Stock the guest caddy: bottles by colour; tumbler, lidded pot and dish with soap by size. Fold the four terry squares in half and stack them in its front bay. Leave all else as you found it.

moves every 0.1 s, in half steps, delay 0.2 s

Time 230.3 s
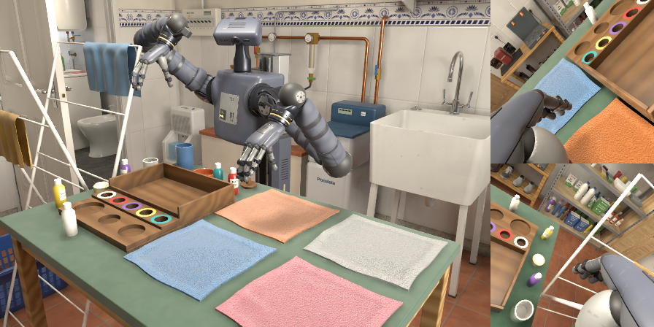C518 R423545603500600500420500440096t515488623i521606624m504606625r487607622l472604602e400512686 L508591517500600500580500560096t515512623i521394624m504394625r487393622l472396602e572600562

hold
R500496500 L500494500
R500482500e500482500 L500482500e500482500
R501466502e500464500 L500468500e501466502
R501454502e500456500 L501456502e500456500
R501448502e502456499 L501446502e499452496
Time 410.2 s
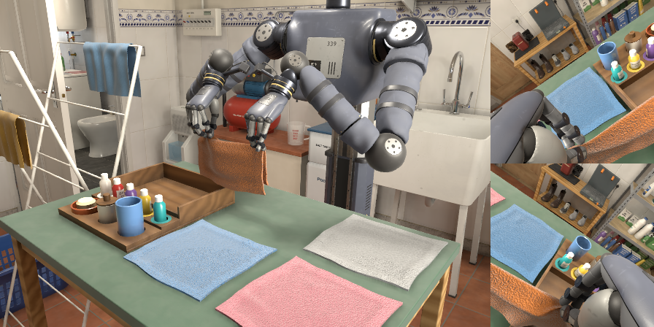C518 R472570537510599492438500421000t515537623i522549625m504550623r488550619l472549609e457558628 L505570509491599508569500573001t516469624i521454624m505452622r488453621l472412610e583570490

R459502540502498499500 L459500540e453456485
R459502540500498500500 L459500540500502500500e452454490
R457500540501496502500 L459500540500502500500e451452494
R457500540 L457500540500504500500e451450496
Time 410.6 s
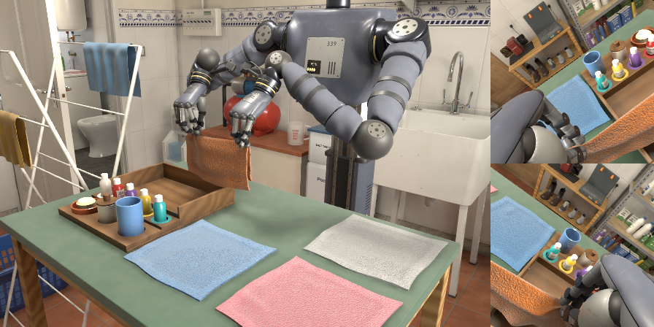C518 R463570545510599493440500420000t515537623i522549625m504550623r488550619l472549609e457549643 L495570518491599508570500571001t516469624i521454624m505452622r488453621l472412610e572560486

R457502540500498500500 L459500540e451450500
R457502540500498500500 L459500540500504500500e453454508
R459500540e514440544 L459500540e454458514
R458500538501498502500e526490535 L459500540500502500500e455454516
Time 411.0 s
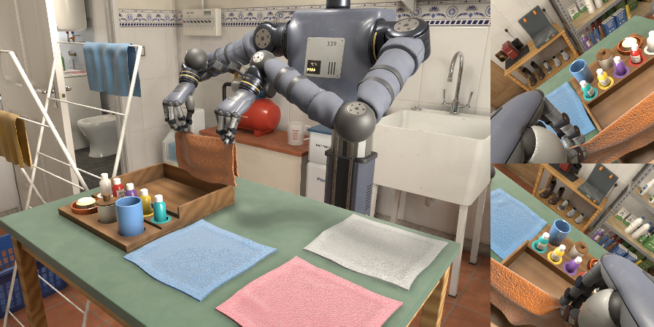C518 R453570554509599493442500419000t515537623i522549625m504550623r488550619l472549609e458535658 L485570527492599508571500570001t516469624i521454624m505452622r488453621l472412610e561549486

R458502538501496502500 L458502538500504500500e455448516
R462506537 L463504534e461452516
R467508531502498499500 L468506529501502498500e469462516
R477514523504498499500 L477512523e477470514
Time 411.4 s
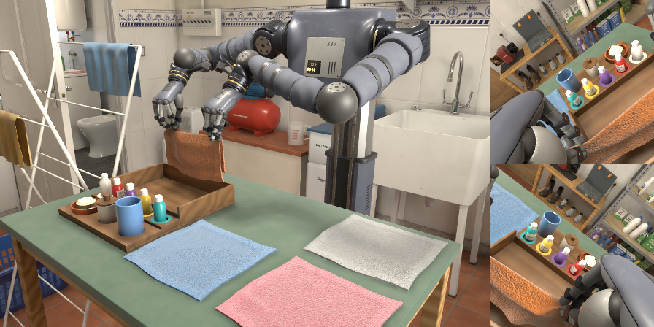C518 R443571563509599494444500417000t515537623i522549625m504550623r488550619l472549609e463531666 L476571535493599508573500568001t516469624i521454624m505452622r488453621l472412610e551539489

R485520514504500499500 L485520514501502498500e486478508
R492524508504500499500 L493524506503502497500e495494503
R497526503503500497500 L499524502504500499500e502508501
R501522502503500497500 L502524501504500499500e504512501
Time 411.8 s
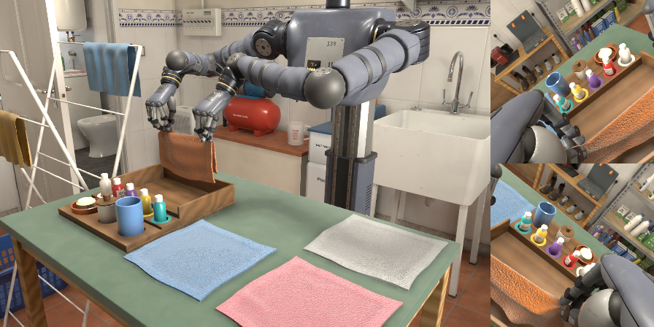C518 R438574568510599495445502417000t515537623i522549625m504550622r488550619l472549609e467535668 L470574541495599509574498568001t516469624i521454624m505452622r488453621l472412610e545532492

R500518500 L502520499503500497500
R502514499502500499500t504531485 L502514499
R502508499 L502508499
hold
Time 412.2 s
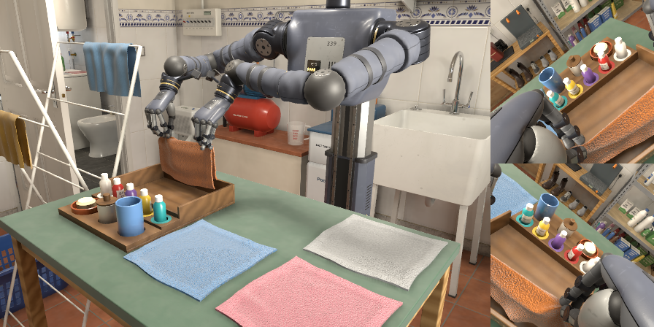C518 R437579569512599498445504417000t515537623i522549625m504550622r488550619l472549609e466535668 L470579541496599511574495567001t516469624i521454624m505452622r488453621l472412610e546534493

Rt504531484
Rm500495498
hold
hold
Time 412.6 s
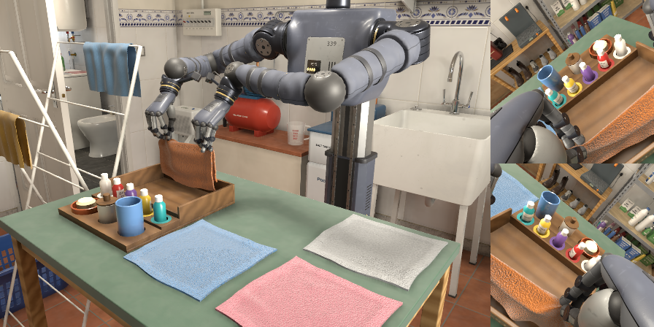C518 R438580569512599498445505417000t515538623i522549625m504551623r488550619l472549609e466534668 L470580541497599511574495567001t516469624i521454624m505452622r488453621l472412610e546534493

hold
L500500500
hold
hold
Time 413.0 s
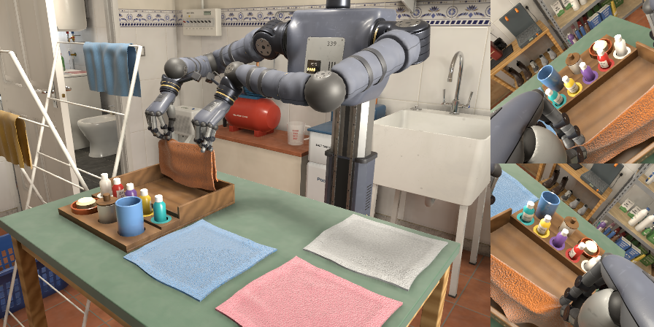C518 R438580569512599498445505417000t515538623i522549625m504550623r488550619l472549609e466534668 L470580541497599511574495567001t516469624i521454624m505452622r488453621l472412610e546534493

hold
hold
hold
R500502500 L502502499
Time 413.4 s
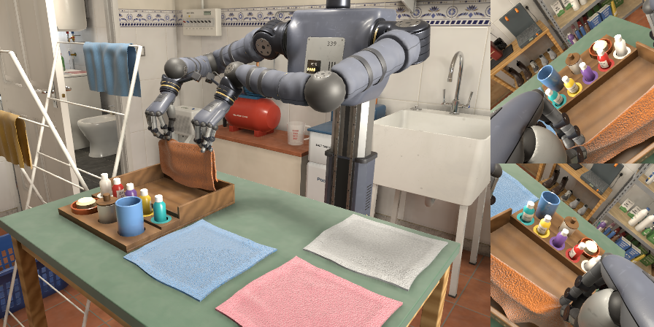C518 R438580569512599498445505417000t515538623i522549625m504550623r488550619l472549609e466534668 L470580541497599511574495567001t516469624i521454624m505452622r488453621l472412610e546534493

R501506502501500498500 L502506499502500499500
R501510502 L502510501
R501514502502500499500 L502514501501500498500
R502518501502500499500 L502518501501500498500
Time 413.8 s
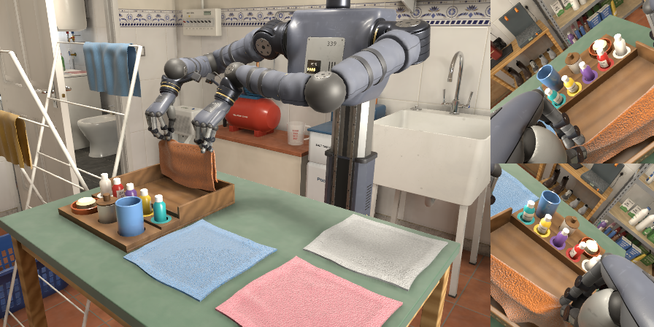C518 R438581569512599498445506417000t515538623i522549625m504550623r488550619l472549609e466534668 L470581541497599512574494567001t516469624i521454624m505452622r488453621l472412610e546535493

R502518501503500497500 L501520502503500497500
R500518500 L500518500
R498518499503500497500 L499516498502500499500
R497518497 L498518494503500497500
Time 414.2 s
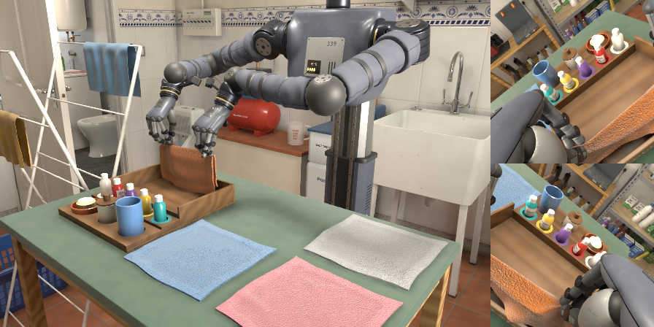C518 R438584569513599500445507417000t515538623i522549625m504550623r488550619l472549609e466534667 L471584542498599513574493567001t516469624i521454624m505452622r488453621l472412610e546537493

R494516493501500498500 L496518493
R494516493503500497500 L494516493503500497500
R494516493503500497500e484492486 L494516493503500497500
R494516493503500497500 L494516491503500497500
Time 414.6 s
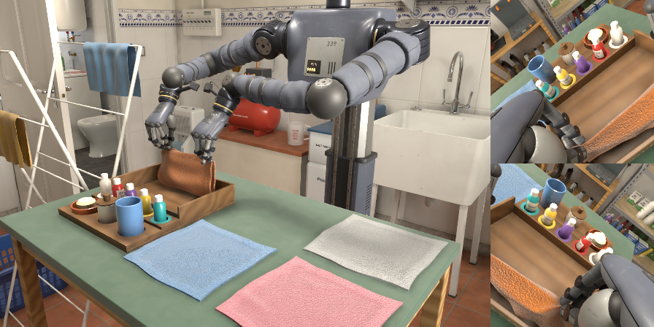C518 R437588569516599502445510417000t515538623i522549625m504550623r488550619l472549609e464534666 L470589541500599515573489567001t516469624i521454624m505452622r488453621l472412610e547539494

R494516491505500497500 L494516491505500497500
R494516491505500497500 L494516491505500497500
R494516493503500497500 L496516491503500497500
R494516491503500497500 L494516491503500497500e500498500
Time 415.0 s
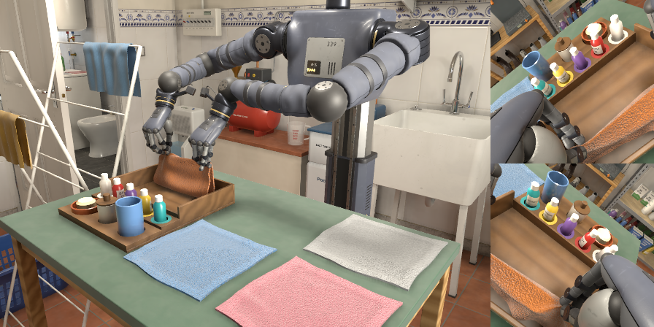C518 R436592567518598505446514417000t515538623i522549625m504550623r488550619l472549609e461534662 L469592540502598518573486567001t516469624i521454624m505452622r488453621l472412610e548541494

R492514492 L494516491503500497500
R491514490504500499500 L493514489503500497500
R491514490503500497500 L491514490
R491512488501500498500 L491512488501500498500
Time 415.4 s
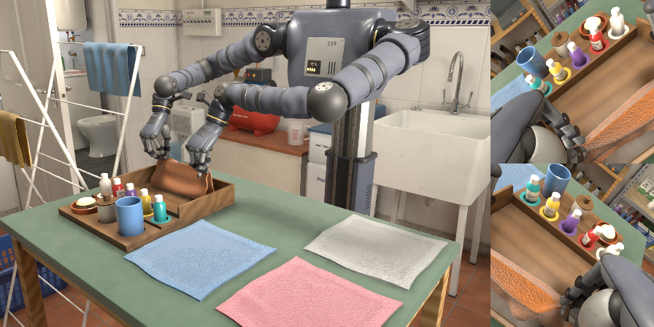C518 R435596565521598508446518418000t515538623i522549625m504550623r488550619l472549609e460539659 L467596537505598521573482566001t516469624i521454624m505452622r488453621l472412610e548541494

R491512490502500499500 L491512490503500497500
R491514490504500499500 L491512490
R491514490503500497500 L493512487502500499500
R491512490 L493512489503500497500
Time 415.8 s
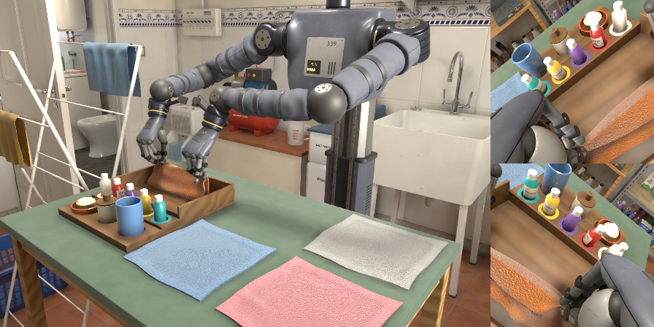C518 R433599563522597510446521418000t515538623i522549625m504550623r488550619l472549609e460544654 L465599535507597524572479566001t516469624i521454624m505452622r488453621l472412610e548542495

R491510490502500499500 L493512489
R494508493 L494510493
R497504495502500499500 L497506497502500499500
R499502498 L499502498
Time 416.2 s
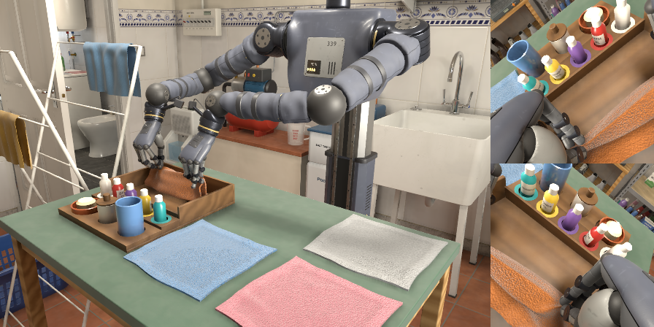C518 R431601561524596512447523418000t515538623i522549625m504550623r488550619l472549609e460548650 L464601533508596525572476566001t516469624i521454624m505452622r488453621l472412610e547543496

hold
hold
hold
R498502499 L499502498
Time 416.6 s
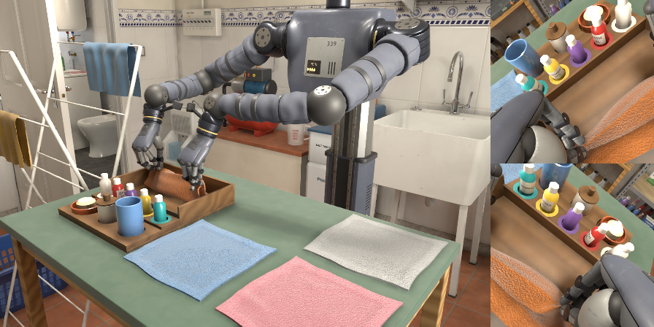C518 R430602560524596513447524419000t515538623i522549625m504550623r488550619l472549609e459549649 L463602532509596526572476565001t516469624i521454624m505452622r488453621l472412610e547543496

R497504497501500498500 L497504497
R494508493 L496508493501500498500
R493512489502500499500 L493512489
R491514490504500499500 L491514488503500497500
R491512490503500497500 L491514488
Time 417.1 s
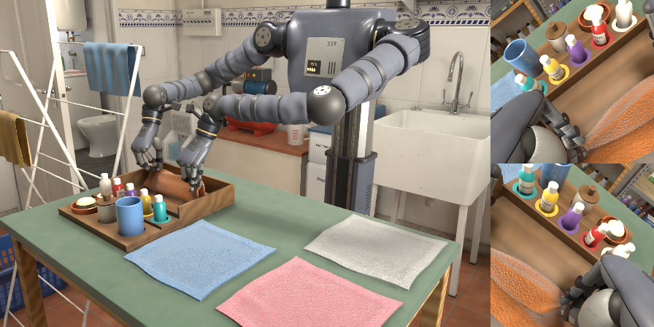C518 R429603559525596513447525419000t515538623i522549625m504550623r488550619l472549609e459550647 L462603532509596527571475565001t516469624i521454624m505452622r488453621l472412610e547543497

R491514490503500497500 L491512490504500499500
R491514488 L491512490503502497500
R491512488501500498500 L491514488
R491514490503500497500 L491514488501500498500
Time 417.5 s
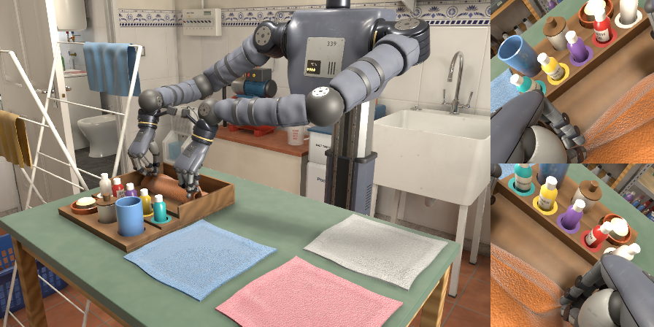C518 R428607557527595516448528420000t515538623i522549625m504550623r488550619l472549609e459553643 L460607529511595529571472565001t516469624i521454624m505452622r488453621l472412610e547544498

R491514490504500499500 L491514488503498497500
R489514488504500499500 L491514490504500499500
R489512488 L493514489504500499500
R491512488501500498500 L491512488
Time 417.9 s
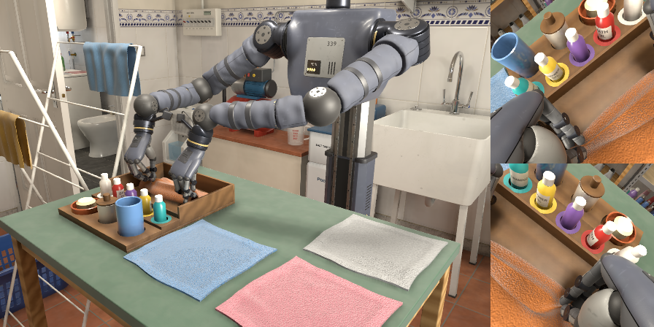C518 R426610555528594518448531420000t515538623i522549625m504550623r488550619l472549609e458555638 L458610527513594531570469564001t516469624i521455624m505452622r488453621l472412610e545545501

R491512488503500497500 L490512486501500498500
R491512488 L490512486501500498500
R489512488502500499500 L491510488503500497500
R491510490501500498500 L491510490
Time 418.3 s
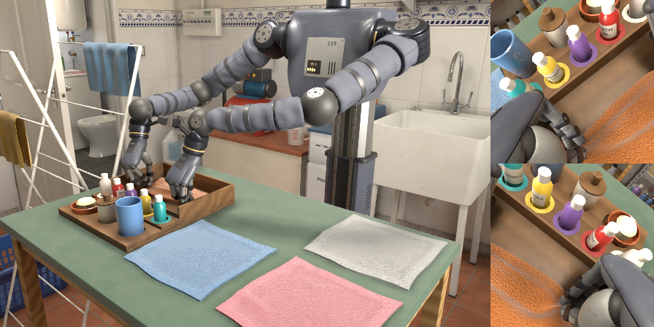C518 R423613552530593520449533421000t515538623i522549625m504550623r488550619l472549609e458557633 L456613524515593533570467563001t516469624i521455624m505452622r488453621l472412610e544545503

R492506492502502499500 L494508493
R497506495502500499500 L497506495502500499500
hold
hold
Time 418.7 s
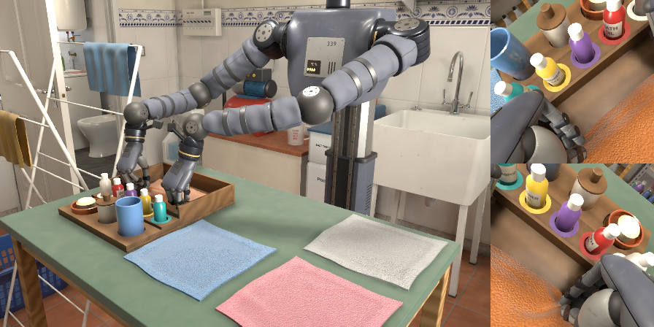C518 R421615550532593521449535422000t515538623i522549625m504550623r488550619l472549609e457558628 L454615522516593534570465563001t516469624i521455624m505452622r488453621l472412610e542545506

hold
R498500501t504527487i497481491m501497499r500501501l500501500 L499500498t503467485i498515492m500502499r500498501l501501500
R498500499t502512495i499499499m501506501r500508502l497509501 Lt501481494i500498500m499493502r499490501l500504501
R497500497t500494501i499512500m500514502r500513502l499516501 L497500497t500499499i500485501m499483503r498482501l502515500
R497502497t500487502i499517501m500514502r500517501l501516500 L497500495t500507501i500481502m499483503r499483501l502516499
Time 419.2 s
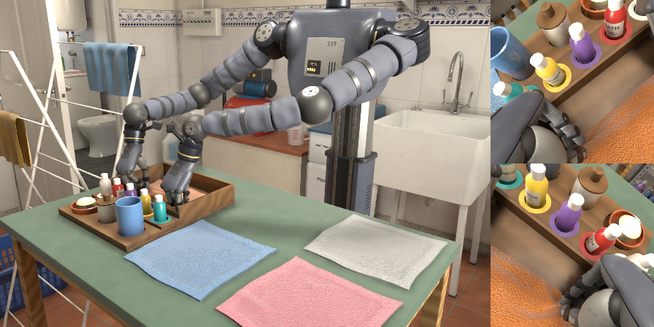C518 R421615550532592521449535421000t515538623i522549625m504550623r488550619l472549609e457558627 L454615522516592535570464562001t516469624i521455624m505452622r488453621l472412610e542545507

R497502497t501484503i499518500m500515502l502513499 L497500497t499512502i499482501m500485502r500490500l501510498
R499500496t500489501i500511499m500507500r500506500 L497500497498500501500i500488500m500493501r500496499l500502499
R498498494t500497500i500503499m500506500l500504499 L497500495t500503500i500496499m500494500r501496499l499499499
R496498493498500501500m500505501 L496500493498500501500m500495500
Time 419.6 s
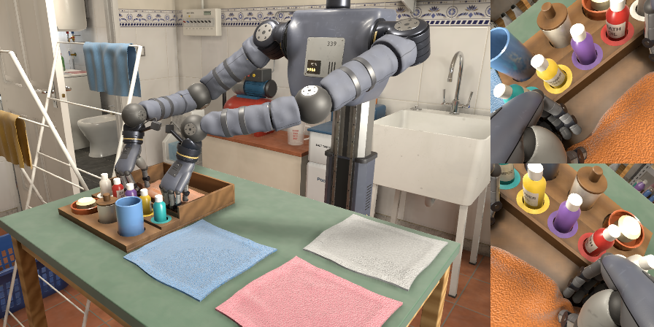C518 R420615549532592521449536422021t515528624i521565626m504563625r488567621l472567610e457558627 L453615521516592535569464562021t515472624i521436626m504436625r487435623l474430610e541545508

R494500493m500505501 L496500493t500499500
R495500495499500502500m500505501 L496500493499500502500m500495501
R497500495m499505500 L496500493
R497498495498500501500m499505501 L496500493498500501500
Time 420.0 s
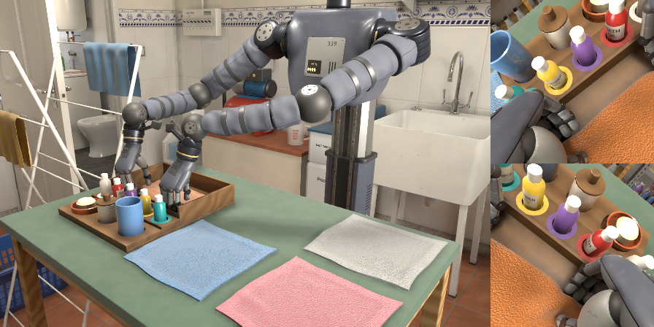C518 R420615549531593520449534421028t515525624i521569625m504567625r488569621l472570609e457558627 L453615521515593534570466563028t515475624i521432625m504433625r488432622l473429609e541544508

L496498493m500496501
R497500495498500501500
Lm500496501
hold
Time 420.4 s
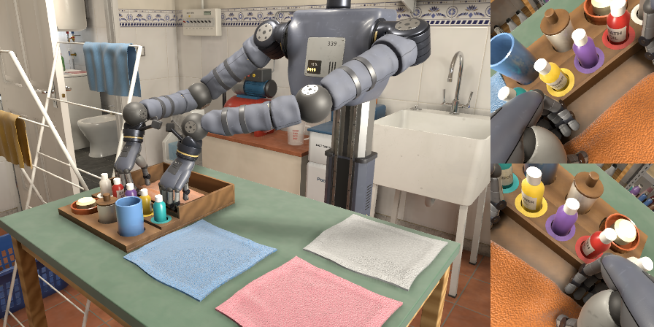C518 R420614548530593519449533421029t515525624i521568625m504568625r488569621l472570609e457558627 L452614521514594532570467563028t515475625i521432625m504432625r488431622l473429609e541544507

hold
R497496497500500500500 L498496494499500502500
R497490497499500502500 L498490494497500503500m499496500
R499478496495500503500 L499480496495500505500
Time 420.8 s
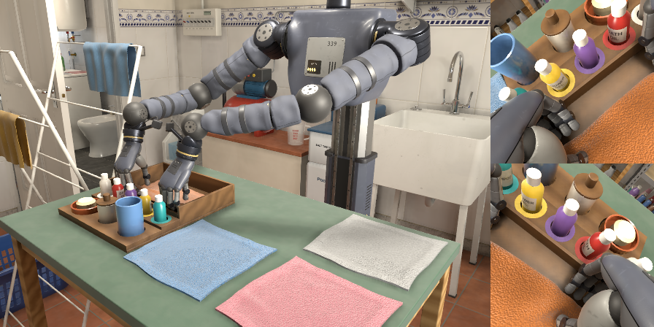C518 R420614548529594519448532421028t515525624i521568625m504568625r488569621l472570609e457558627 L452614520514594532570467563028t515475625i521432625m504432625r488431622l473429609e541544507

R501468498491500506500 L500470500493500506500m499499500e506486476
R502458501490500509500m501498500 L503458503490500509500m500502500e508480469
R503450503488500509500m501497499 L503448505488500511500m501503500
R503442505487500512500 L505444503487500512500m501503500
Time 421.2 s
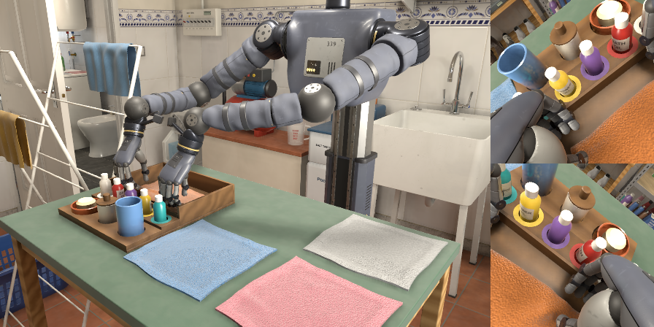C518 R419609547525596514447526419030t515525624i521568625m503572626r488569621l472570609e457557630 L452609519510596527571474565030t515475625i521432625m503428626r488431622l473429609e543543503

R505442505487500512500 L503442503487500512500
R502462501491500506500 L503462503491502506500
R502488499496500501500
R500500500
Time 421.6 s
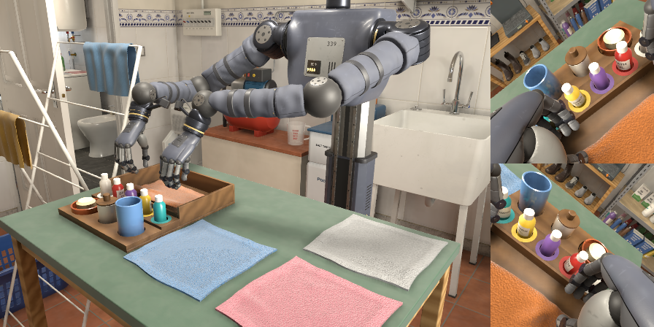C518 R420597548517598505445513417029t515525624i521568625m504569625r488569621l472570609e457553638 L452597520501598518573487567028t515475625i521432625m504431626r488431622l473429609e545538497

hold
hold
hold
R510482489495500505500t500491500i500509500m500509500r500509500l501509500 L510480491495498505500t500508500i500492500m500492500r500492500l500492500
